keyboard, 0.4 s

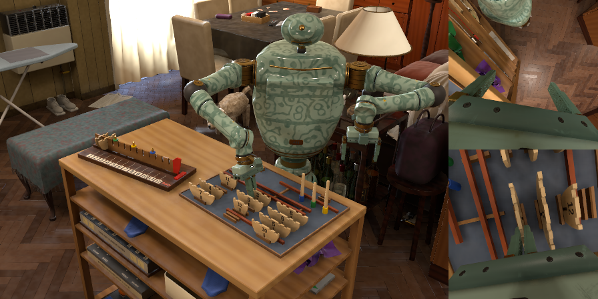R 97 978 1514, 20 96 -21, -72 0 -69, 5. L 515 921 1678, 0 100 0, 99 0 -11, 110. Base. Camera 1016, 0 47 88, 100 1 0

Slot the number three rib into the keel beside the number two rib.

R> a3 r27 w2 e1 x5
